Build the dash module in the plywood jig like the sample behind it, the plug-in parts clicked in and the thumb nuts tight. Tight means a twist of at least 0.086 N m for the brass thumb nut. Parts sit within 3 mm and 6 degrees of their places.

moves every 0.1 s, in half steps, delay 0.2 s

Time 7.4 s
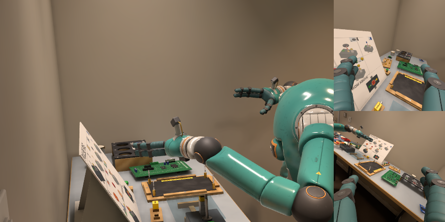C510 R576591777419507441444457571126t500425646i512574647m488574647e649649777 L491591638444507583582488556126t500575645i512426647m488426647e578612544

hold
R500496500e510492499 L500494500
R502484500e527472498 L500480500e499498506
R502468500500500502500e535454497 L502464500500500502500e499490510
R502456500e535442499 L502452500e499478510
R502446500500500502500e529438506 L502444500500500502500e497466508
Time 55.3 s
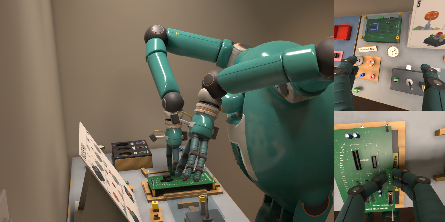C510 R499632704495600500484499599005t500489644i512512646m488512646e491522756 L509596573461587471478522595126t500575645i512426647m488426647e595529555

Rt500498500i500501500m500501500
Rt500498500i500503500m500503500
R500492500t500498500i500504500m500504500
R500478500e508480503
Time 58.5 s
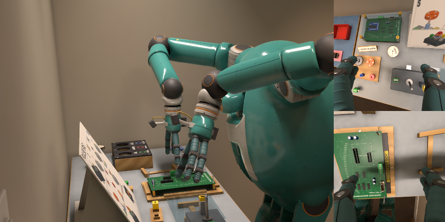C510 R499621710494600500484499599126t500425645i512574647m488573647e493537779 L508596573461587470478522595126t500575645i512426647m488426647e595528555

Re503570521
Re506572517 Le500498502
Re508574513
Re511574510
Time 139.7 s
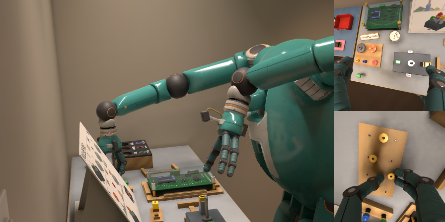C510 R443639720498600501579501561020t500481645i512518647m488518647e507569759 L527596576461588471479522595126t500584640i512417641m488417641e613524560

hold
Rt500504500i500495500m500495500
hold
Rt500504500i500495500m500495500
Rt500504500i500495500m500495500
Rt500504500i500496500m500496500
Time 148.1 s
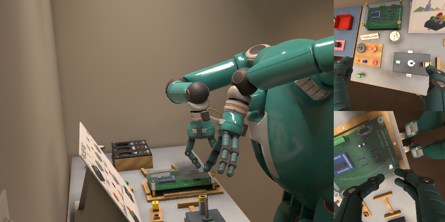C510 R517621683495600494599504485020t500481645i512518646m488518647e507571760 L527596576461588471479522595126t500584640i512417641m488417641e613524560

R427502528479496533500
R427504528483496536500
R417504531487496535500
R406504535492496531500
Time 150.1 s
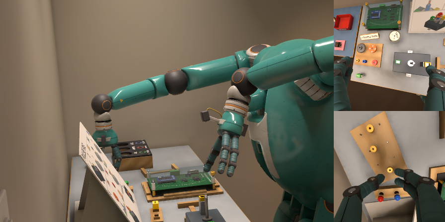C510 R440633710498600500600502505020t500481645i512518646m488518647e506564746 L527596576461588471479522595126t500584640i512417641m488417641e613524560

hold
hold
R500506500500502500500
R500512500
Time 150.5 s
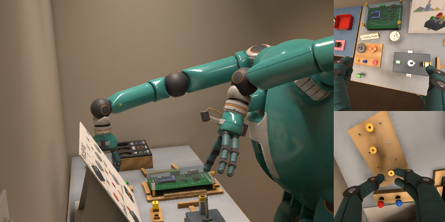C510 R440634710498600501600502505020t500481645i512518646m488518647e506565744 L527596576461587471479522595126t500584640i512417641m488417641e613524560

R502520500
R502522502
R500518500
R500510500
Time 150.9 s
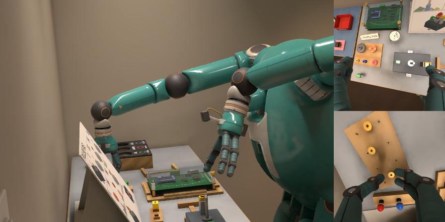C510 R440638710499600501600501504020t500481645i512518646m488518647e506567743 L527596576461588471479522595126t500584640i512417641m488417641e613524560

R500504498
hold
hold
hold
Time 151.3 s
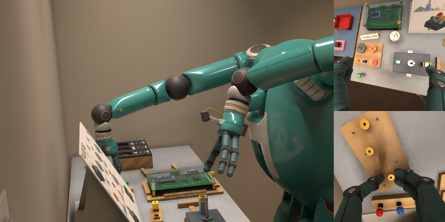C510 R440639710499600501600501504020t500481645i512518646m488518647e507567742 L527596576461588471479522595126t500584640i512417641m488417641e613524560

Rt500504500i500495500m500495500
hold
Rt500504500i500495500m500495500
Rt500504500i500495500m500494500
Rt500504500i500495500
Rt500502499i500498499m500498499
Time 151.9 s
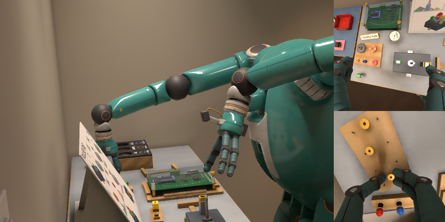C510 R440639710498600501600501504010t500486645i512513647m488513647e507567742 L527596576461588471479522595126t500584640i512417641m488417641e613524560

Rt500504498i500497498m500497498
Rt500506498i500496498m500496498
R500498500t500506498
R500494500
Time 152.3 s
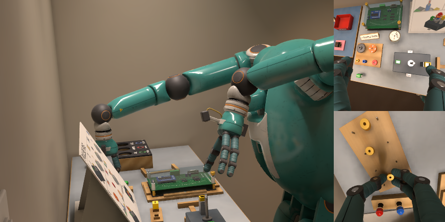C510 R440639710498600501600501504007t500487645i512512646m488511646e507567742 L527596576461588471479522595126t500584640i512417641m488417641e613524560

R500482500i500495499m500496499
R500466500498496500500
R506456501498488502500
R518452501499482508500
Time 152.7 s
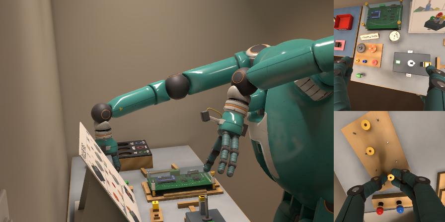C510 R440636710498600501600502504006t500488645i512511646m488511646e506565744 L527596576461588471479522595126t500584640i512417641m488417641e613524560

R528452500499478510500
R536456501496474512500
R548470501496470516500
R561482501497466520500
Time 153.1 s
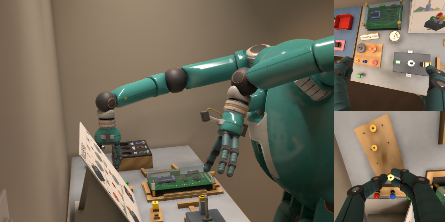C510 R444626710493600499598508518006t500488645i512511647m488511646e505561761 L527596576461587471479522595126t500584640i512417641m488417641e613524560

R569488500497462522500
R579494497498456526500
R591498499501446533500
R605500499505436533500
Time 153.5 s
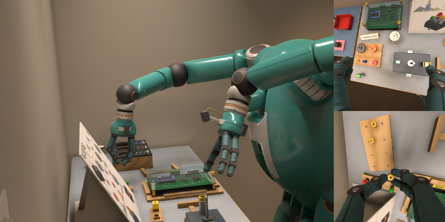C510 R459622710475597493585526546006t500488645i512511647m488511646e509559779 L527596576461588471479522595126t500584640i512417641m488417641e613524560

R615500498510430530500
R616498496518426513500
R610498495527428492500
R602496494531432478500e489466480
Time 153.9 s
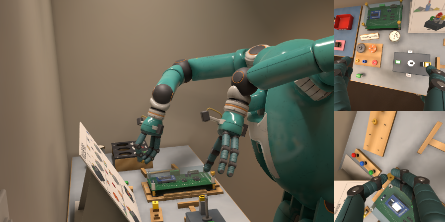C510 R482622709462591484546533582006t500488645i512511647m488511646e514558792 L528596576461588471479522595126t500584640i512417641m488417641e613524560

R596498493530438472500
R592496495527442469500
R596498495523444469500
R598500496518448476500
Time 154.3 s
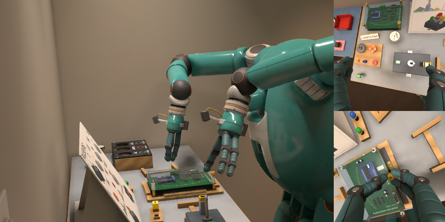C510 R501622709482598491511511599006t500488645i512511647m488511646e512552787 L527596576461587471479522595126t500584640i512417641m488417641e613524559

R597504498512454486500
R575510499505468493500
R545514498503482496500
R518512499500492498500
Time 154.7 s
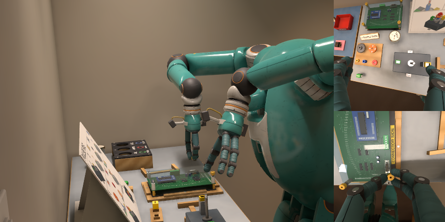C510 R522622708498600499476500597006t500488645i512511647m488511646e509553781 L527596576462588471479522595126t500584640i512417641m488417641e613524560

R506506501
hold
hold
R498502498504500503500
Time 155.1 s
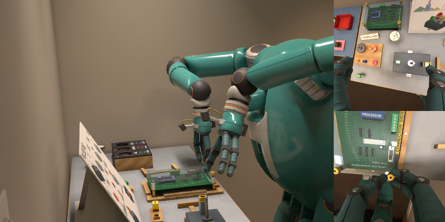C510 R525625708499600499470500595006t500488645i512511647m488511646e509555780 L527596576461588471479522595126t500584640i512417641m488417641e613524560

R498506498506500503500
R498508498506500503500
R500510500
R500508500
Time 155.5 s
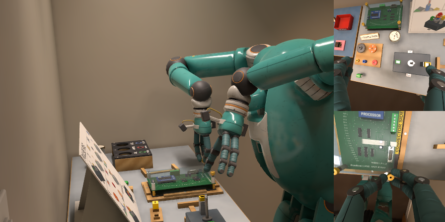C510 R525625708497600502470497595006t500488645i512511647m488511646e508555778 L527596576461588471479522595126t500584640i512417641m488417641e613524560

R500508500
R500506500
hold
R502504500502504500500e497496495
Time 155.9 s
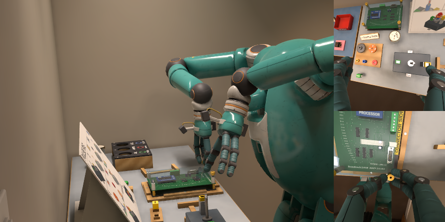C510 R525627708497600503470496595006t500488645i512511647m488511646e508556777 L527596576461587471479522595126t500584640i512417641m488417641e613524560

R500504500502514500500
R500504500500544500500
R500504502500578500500
R498502502502594500500
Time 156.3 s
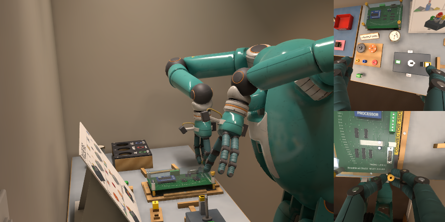C510 R525627708497600504478496598006t500488645i512511647m488511646e508556777 L527596576462588471479522595126t500584640i512417641m488417641e613524560

R498502500502598500500
R498502500502598500500e503512505
R498502502502598500500
R498500502502598500500i500495498m500495499
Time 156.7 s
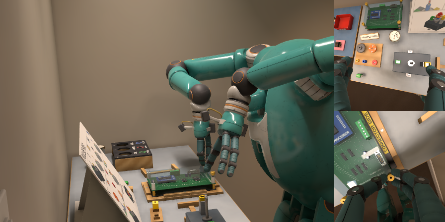C510 R525627708500600505552496585005t500488645i512511647m488511647e509560777 L527596576461588471479522595126t500584640i512417641m488417641e613524560

R498500502500598500500
R498500502500596500500
R498500502502596500500e504508513
R498498502502596500500
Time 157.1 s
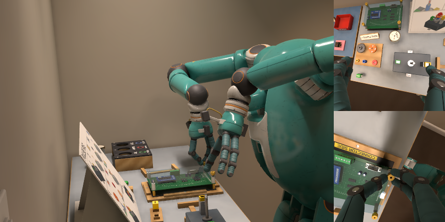C510 R525627708503600503595496530005t500488645i512510646m488511647e510563780 L527596576461588471479522595126t500584640i512417641m488417641e613524559

R500498502502590500500
R500500502500558500500
R498500500500522500500
Rm500494498
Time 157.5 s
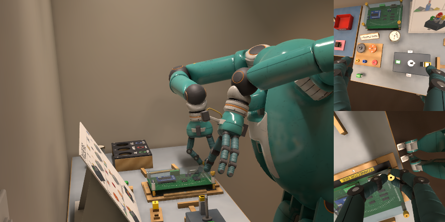C510 R525627709505600501596496473005t500488645i512510646m488511647e511565782 L527596576461588471479522595126t500584640i512417641m488417641e613524560

hold
Rt500504499i500496498m500496498
Rt500501500i500499500m500499500
Rt500499500i500501500m500501500
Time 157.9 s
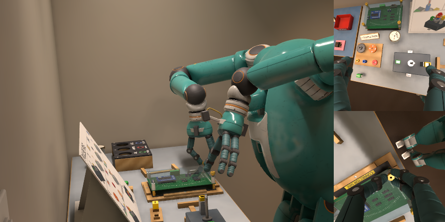C510 R524627709505600501595496469007t500488645i512512647m488512648e511565782 L527596576461587471479522595126t500584640i512417641m488417641e613524560

Rt500498500i500502500m500502500
R500500500t500496500i500503500m500503500
Rt500495500i500504500m500504500
Ri500506499m500507499
Rt500497500
Rt500498500i500503500m500503499
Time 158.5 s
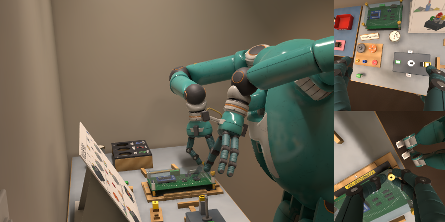C510 R524627709505600501595496469014t500484645i512515647m488515648e511565782 L527596576461588471479522595126t500584640i512417641m488417641e613524560

R500500500
R500498500m500499500
R500492500i500499500
R498484502
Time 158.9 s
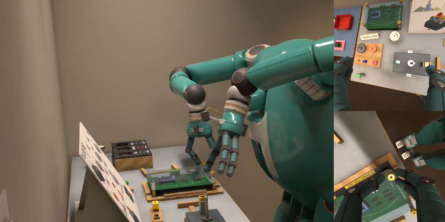C510 R524627709505600501595496470020t500481645i512519647m488519646e511565782 L527596576461588471479522595126t500584640i512417641m488417641e613524559

R483468504499502504500
R467454507499504508500
R436458513498506514500
R408472519495508518500
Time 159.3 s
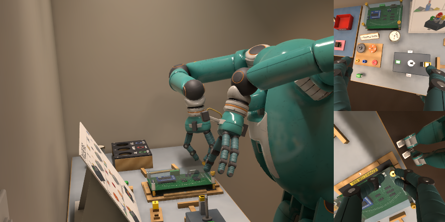C510 R521621710502600500595498468020t500481645i512518647m488518647e511560784 L527596576461588471479522595126t500584640i512417641m488417641e613524560

R394480523495510522500
R391484525494510525500e512476530
R390488523494512527500e512480528
R390488523492512529500e512490526
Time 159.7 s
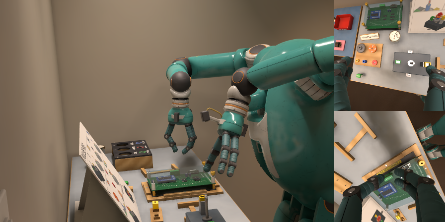C510 R499615714487599497592511462020t500481645i512518647m488518647e513555790 L527596576462588471479522595126t500584640i512417641m488417641e613524560

R390488523490512529500e513496524 L500500500
R391490525490512529500e511500520
R392486523490512529500e510500516
R392488523490510527500e507502509
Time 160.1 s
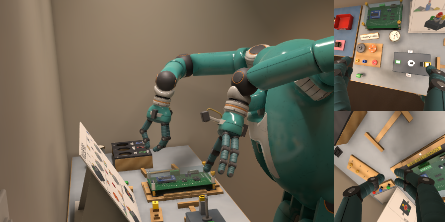C510 R475613719466594493584527453020t500481645i512518647m488518647e516553795 L527596576461588471479522595126t500584640i512417641m488417641e613524560

R394488523491508523500
R402490520493508519500
R427492514494506513500
R454496508
